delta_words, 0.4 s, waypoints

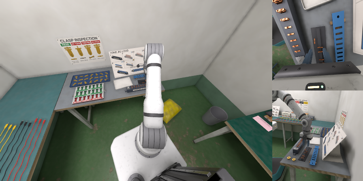R 104 681 757, -1 100 -1, -12 1 99, 35. Camera 766, 0 77 64, 100 0 0

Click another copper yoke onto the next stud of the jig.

R right 11 down 39 away 12 cw 1
